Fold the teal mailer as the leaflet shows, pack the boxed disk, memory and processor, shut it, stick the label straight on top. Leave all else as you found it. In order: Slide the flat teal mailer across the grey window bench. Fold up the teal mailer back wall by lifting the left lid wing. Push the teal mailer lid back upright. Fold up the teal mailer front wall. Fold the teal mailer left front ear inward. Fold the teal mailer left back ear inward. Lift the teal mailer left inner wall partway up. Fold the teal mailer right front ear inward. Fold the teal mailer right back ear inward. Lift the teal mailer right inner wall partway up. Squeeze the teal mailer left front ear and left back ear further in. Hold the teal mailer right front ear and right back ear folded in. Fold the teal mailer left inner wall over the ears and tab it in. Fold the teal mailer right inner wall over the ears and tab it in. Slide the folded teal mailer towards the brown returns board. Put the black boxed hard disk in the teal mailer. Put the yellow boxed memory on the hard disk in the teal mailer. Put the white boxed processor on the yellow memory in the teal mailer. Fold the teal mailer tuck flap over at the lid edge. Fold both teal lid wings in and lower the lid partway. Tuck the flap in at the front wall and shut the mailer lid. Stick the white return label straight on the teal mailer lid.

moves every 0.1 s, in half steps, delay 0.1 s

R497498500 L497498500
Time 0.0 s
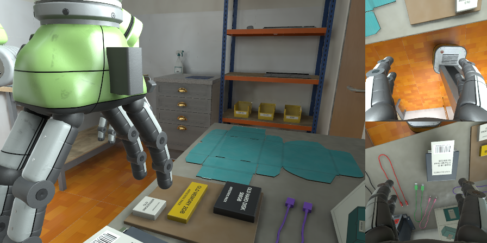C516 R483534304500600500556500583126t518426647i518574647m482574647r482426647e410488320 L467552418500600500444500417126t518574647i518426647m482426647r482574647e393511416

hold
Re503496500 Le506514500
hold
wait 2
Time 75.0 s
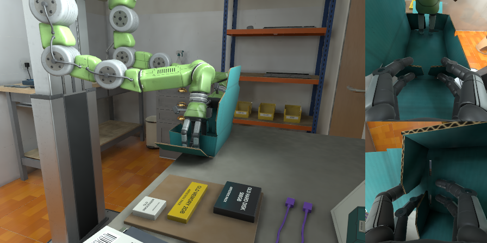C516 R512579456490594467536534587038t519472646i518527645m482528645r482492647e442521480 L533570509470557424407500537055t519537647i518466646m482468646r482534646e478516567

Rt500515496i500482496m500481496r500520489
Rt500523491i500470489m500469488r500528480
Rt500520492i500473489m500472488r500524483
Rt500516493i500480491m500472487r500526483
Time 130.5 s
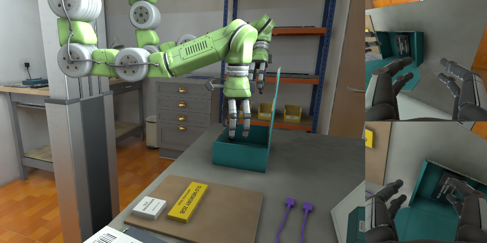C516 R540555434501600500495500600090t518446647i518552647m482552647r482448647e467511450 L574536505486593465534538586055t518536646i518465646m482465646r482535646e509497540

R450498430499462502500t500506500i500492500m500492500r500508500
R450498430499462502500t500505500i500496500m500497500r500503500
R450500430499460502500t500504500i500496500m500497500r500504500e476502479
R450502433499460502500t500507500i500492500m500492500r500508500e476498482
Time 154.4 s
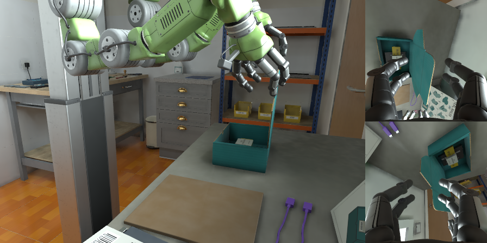C516 R552520409549579536441499581051t518466646i518534647m482534646r482467647e463500429 L573507469542589484584455470074t518545646i518455646m482456646r482545646e502501515

L508534393498504490500
L508534399
L504522435497500495500
L500506476
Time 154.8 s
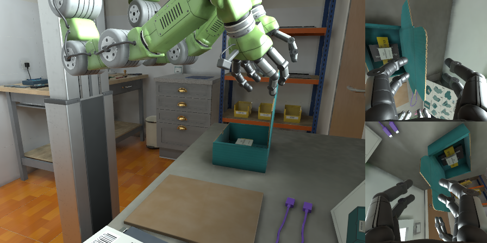C516 R552520409549579536442499581051t518466646i518534647m482534646r482466647e463500429 L575513448546587483581451468074t518545646i518455646m482455646r482545646e503503505

hold
hold
hold
hold
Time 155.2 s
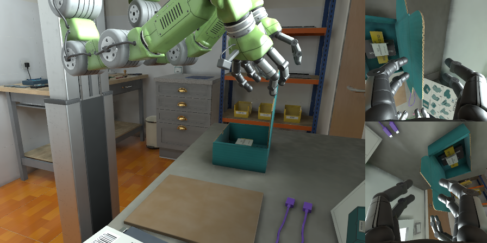C516 R551520410549579536442499581051t518466646i518534647m482534646r482466647e463500429 L575513447547586482580449468074t518545646i518455646m482455646r482545646e502503505

R500500503 L500500503
R502500504 L500500503
hold
hold
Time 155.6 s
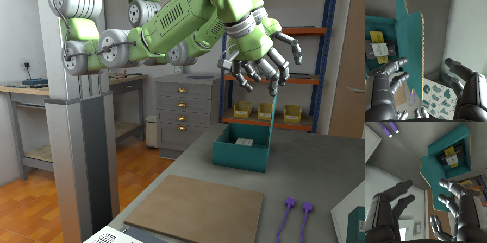C516 R552520410549579536442499581051t518466646i518534647m482534646r482466647e463501429 L576513447547586482580449468074t518545646i518455646m482455646r482545646e502503505

hold
L500514503497500495500t500498500i500503500m500503500r500497500
L504530501495500490500t500493500i500511500m500510500r500490500
L506542500493500486500t500495500i500505500m500504500r500495500
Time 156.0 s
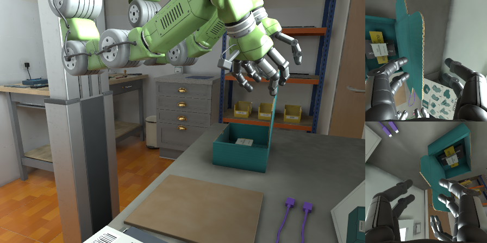C516 R552520410549579536442499581051t518466646i518534647m482534646r482466647e463501429 L576515447549585481579447469072t518544646i518457646m482457646r482544646e501507507

L506538500493500483500t500492499i500510499m500510499r500490499
L502538501493500481500t500498500i500501500m500501500r500499500
L500534503491500477500t500496500i500506500m500506500r500494500
L493528505488500471500t500492500i500512499m500512499r500488499
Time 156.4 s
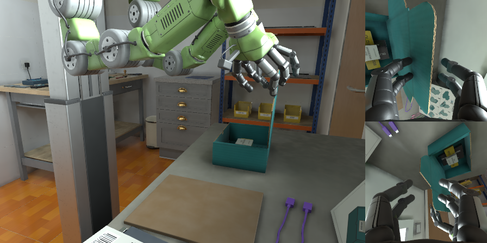C516 R552520410549579536442499581051t518466646i518534647m482534646r482466647e463500429 L577523447559577477572437472056t518537646i518465646m482464646r482536646e496517511

L488520508486500467500t500500501i500500501m500501500r500499500
L485514508486500464500t500500501i500497501
L485512508486500464500t500502500m500494501r500506501
L483514507486500464500
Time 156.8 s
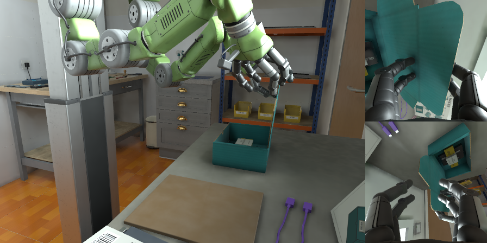C516 R552520410549579536442499581051t518466646i518534647m482534646r482466647e463500429 L576526447573562471558422477051t518535647i518468647m482468646r482532646e488527517

L485520508485500463500t500502500i500497500m500497501r500503501
L485532508485500463500t500506500i500491500m500492500r500507500
L488544508485500463500t501502500i500494500m500494500r500504500
L488556508486500464500t501504500i500490500m500489500r500508500
